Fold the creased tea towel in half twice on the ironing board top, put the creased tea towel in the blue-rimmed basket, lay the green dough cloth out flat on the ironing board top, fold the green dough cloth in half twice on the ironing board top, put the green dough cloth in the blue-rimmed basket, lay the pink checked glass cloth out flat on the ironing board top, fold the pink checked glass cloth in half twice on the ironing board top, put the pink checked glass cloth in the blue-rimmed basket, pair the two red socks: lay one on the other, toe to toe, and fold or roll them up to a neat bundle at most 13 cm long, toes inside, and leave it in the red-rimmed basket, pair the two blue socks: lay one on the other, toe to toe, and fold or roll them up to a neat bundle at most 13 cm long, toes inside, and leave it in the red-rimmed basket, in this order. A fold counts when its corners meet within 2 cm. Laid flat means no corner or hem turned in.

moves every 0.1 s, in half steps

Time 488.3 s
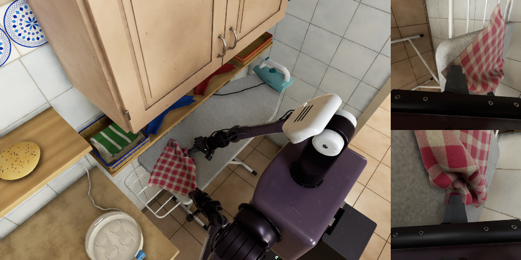C554 R485810440427567510433426509000e603727424 L488812380457570557457429556000e497740269

R484504499
R489508497
R495510498
hold
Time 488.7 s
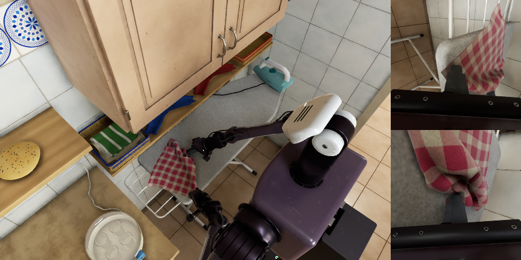C554 R483812440426567510434426509000e600728423 L488812380457570557457429556000e497740269

hold
R501502497
hold
R506502499500502500500
R513504498
R521506496501504497500
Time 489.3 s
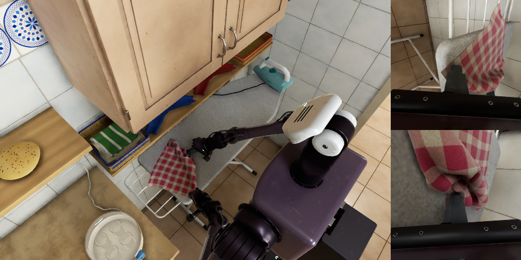C554 R484812440426567510434425509000e601728422 L488812380457570557457429556000e497740269

R528506497501506497500
R534506496499506498500
R536508495499506498500
R535508493500508496500
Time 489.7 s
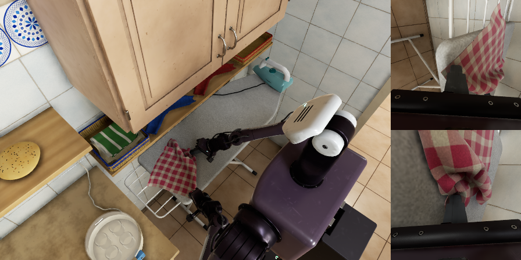C554 R489812440427566514435425512000e606728422 L488812380457570557457429556000e497740269

R538508494500508496500
R537508493498506496500
R537508493500506496500
R536510491500508496500
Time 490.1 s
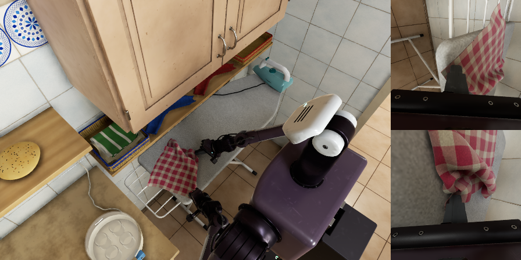C554 R496812439428567518435426516000e612727422 L488812380457570557457429556000e497740269

R536510491498508496500
R537510490498508496500
R537510490500508496500
R538508487500508496500
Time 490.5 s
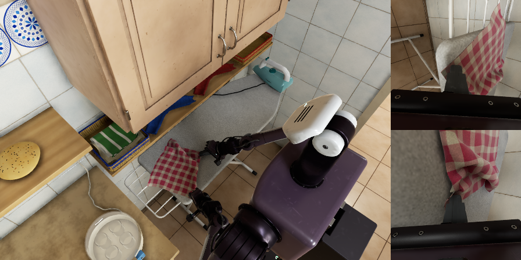C554 R502812438430568522436426520000e617727421 L488812380457570557457429556000e497740269

R538508487500508496500
R537508488498508496500
R534508487498508496500
R534508487500508496500
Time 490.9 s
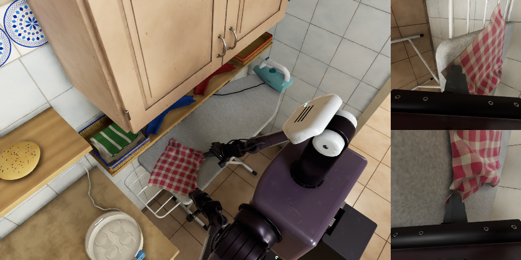C554 R508812436432568526437427525000e622726420 L488812380457570557457429556000e497740269

R535508485500508496500
R536508486498508496500
R535508485498508496500
R535508485500508496500
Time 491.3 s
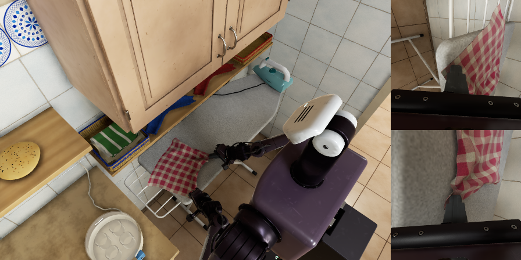C554 R514812434434568530438427529000e626725419 L488812380457570557457429556000e497740269

R535508485500510496500
R535508485498510496500
R534508483498510496500
R534508483498510496500
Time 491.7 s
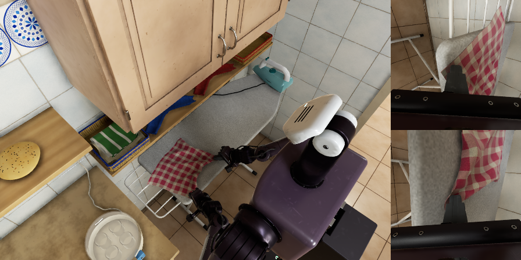C554 R520812431437569535440428534000e630724417 L488812380457570557457429556000e497740269

R534508483498510496500
R534508483500510496500
R529508483500508496500
R524508486498506496500
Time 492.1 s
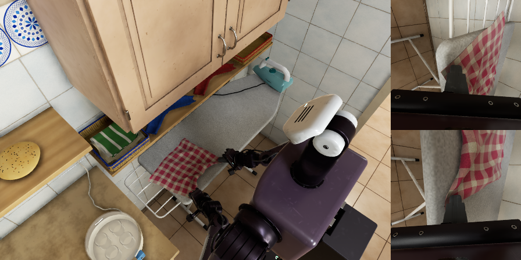C554 R526812429440569540442428538000e632724415 L488812380457570557457429556000e497740269

R520508487498504496500
hold
hold
hold
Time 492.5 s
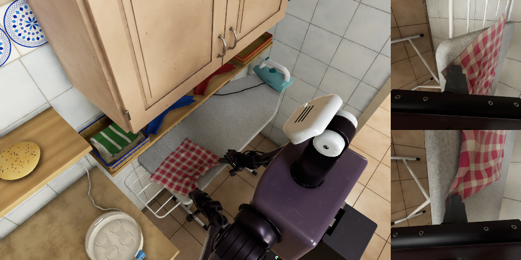C554 R527812428441569540443428539000e633724415 L488812380457570557457429556000e497740269

hold
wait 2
R513508498
R518510504 L500502500
R522510511 L501502502
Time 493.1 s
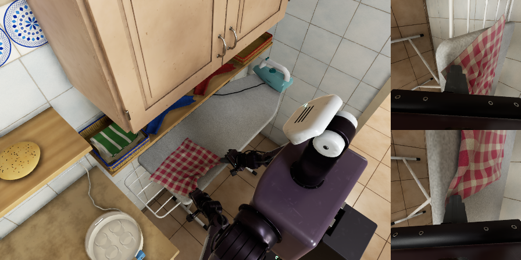C554 R528812428440570540443428539000e634723415 L488812380457570557457429556000e497740270

R526510516
R527512518 L500502504
R527512518 L501502506
R528512519500502496500 L502502508
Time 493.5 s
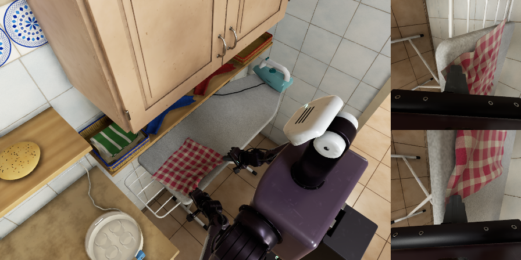C554 R532812431440569540443428539000e636721417 L488812381457570556457429556000e497740270

R528512519 L503502510
R528512519 L503502510
R529512521 L503502510
R529512521 L505502509
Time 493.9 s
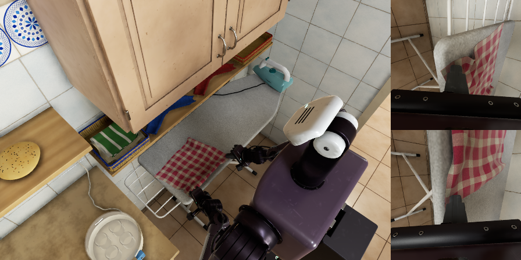C554 R536812435440569540443428540000e638718418 L489812382457570556457429556000e497741271

R529512521 L505500511
R531512520 L505502511
R531512520 L505502511
R529512517 L505502509
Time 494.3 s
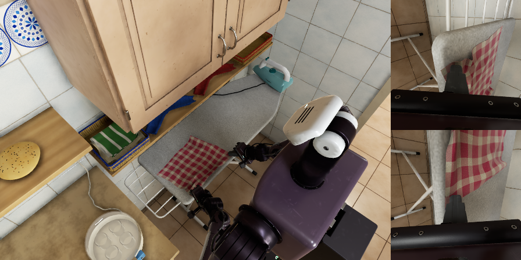C554 R540812438440569540443428540000e640715419 L490812384457570557457429556000e498741273

R525512514 L504502507
R519512511
hold
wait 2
R513512500 L501502497
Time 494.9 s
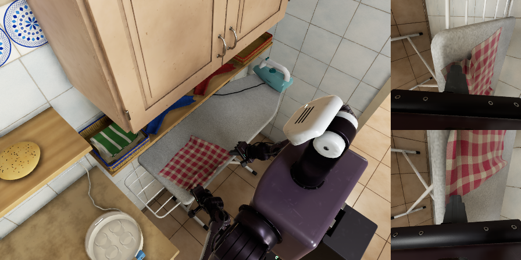C554 R541812439440569540443428540000e640714419 L490812385457570557457429556000e498742274

R513512495 L504502494
R515512490 L504502491
R515512486 L507502487
R516512483 L507502487
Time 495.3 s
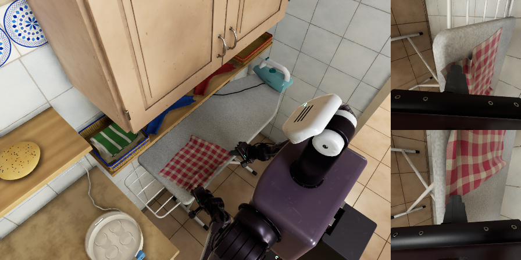C554 R541812439440569541443428539000e641714419 L491812384457570557457429556000e498741272

R517512480 L506502486
R516512478 L504502487
R516512478 L504502487
R514512479 L504502487
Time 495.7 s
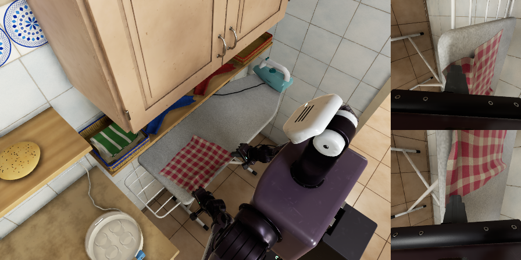C554 R543812437441569541443428539000e641714418 L492812382457570557457429556000e498741271

R515512481 L505502488
hold
hold
hold
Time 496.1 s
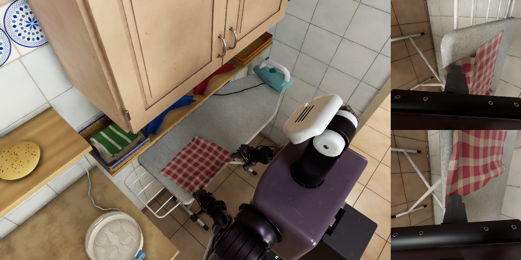C554 R544812435441569541443428539000e642714418 L493812381457570557457429556000e499741270

R510502488 L499492494
R511496486498500496510 L502486490500500500510
R512492487503500505508 L507486487507500505508
R514490488510500515513 L512490483514500511513
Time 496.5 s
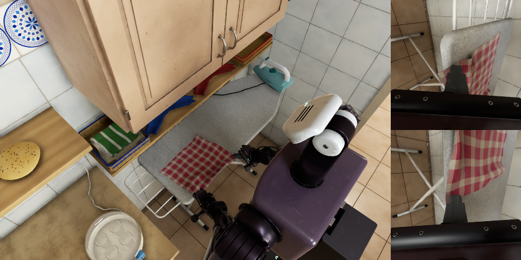C554 R545811434440568541444427539000e643713418 L494810379456569558458427555000e498741269

R521492485514500518500 L517492476518498513500
R523492484514500520517 L519494472519498515515
R520494490514500520500 L515494477520500517500
R514496493515500521516 L511496481522500516510e512504501
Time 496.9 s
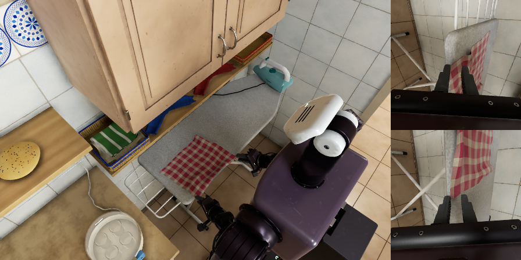C554 R550810431431555548455416531020e645716413 L497809374449554567467416543020e502741266

R511500495515502521500 L504500487522500516500
R509504495515502521507 L501504488520500517508
R507508496515502521500 L503508489519500515500
R504510495515502521507 L504510491521500514507
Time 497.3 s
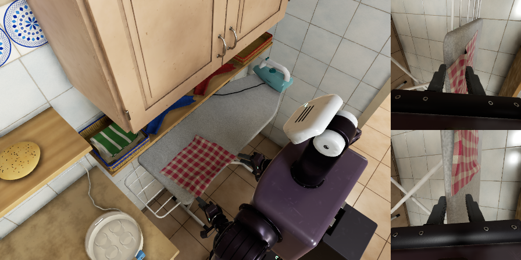C554 R552811431424536554470407521035e643723406 L498809372443537574478407529035e506743268

R503510496515502521500 L502512495522500516500
R500510500514502520504 L499514498522500516504
R496512502514502520500 L496514505522500516500
R490512503514504520500 L496514509519500515500e558514544
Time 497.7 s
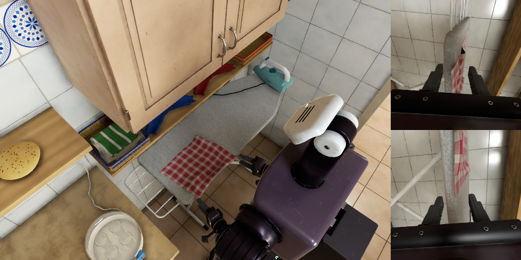C554 R552813431420517558486402510046e637733396 L498812372440517579490401513046e515746275

R486508503508502512500 L494510514511498508500
R484500504505500504500 L491504518504498503500
R485496505 L488498520
R487496505 L488500515
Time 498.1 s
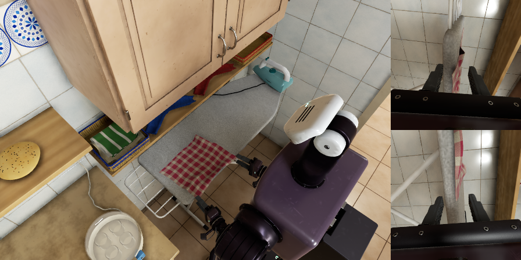C554 R549814432420510559492401506046e631738392 L496814376439510579494400508046e521747282

R492496502 L493500508
R497498499
hold
hold
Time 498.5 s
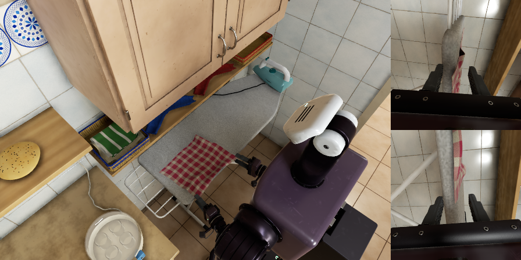C554 R548814433420510559492401506046e631738392 L495814378439510579494401508046e520747283

hold
hold
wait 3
R496494497500500500496 L504496500500500500496
R493488499500500500488 L509492504500500500488
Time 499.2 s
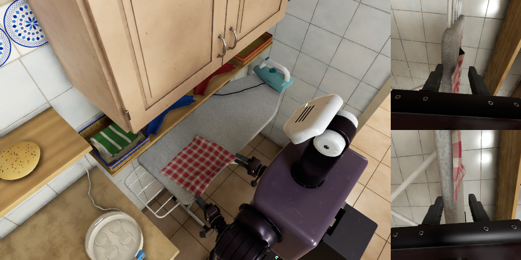C554 R547813433420510559491401506046e631738393 L496813378439510579494401508046e520747282

R493486499 L509490504
R496488500500500500478 L506490504500500500482
R500492500 L502490499
R501494497500500500488 L501492497500500500488
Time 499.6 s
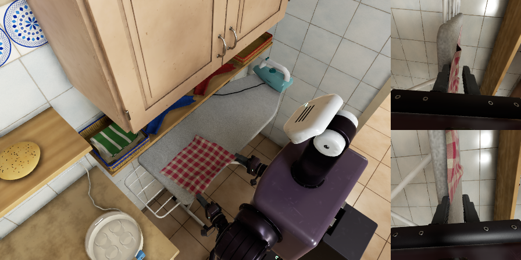C554 R546811434420511559491401506017e632736394 L497811379439511579494401509017e520747282

R498498496 L503498496
R499504498500500500488 L503504496502502499488
R501508497 L500510496
R501510497 L500512496500500500500
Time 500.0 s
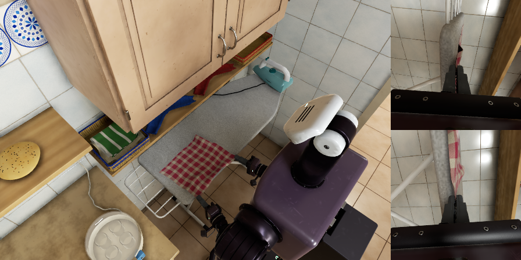C554 R546813433420511559492401506002e631737394 L497813378440511579493401508002e520747282

R501506497
hold
hold
L499500498
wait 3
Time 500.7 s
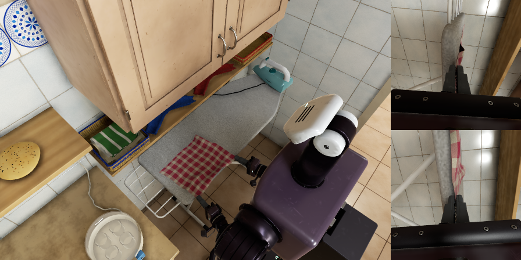C554 R546813433420511559492401506002e631738393 L497813379440511579493401508002e521747283

R501486497 L500486496
R501472497 L500472496
R500458496e524476530 L499458494502500499500
R499446494 L499448494
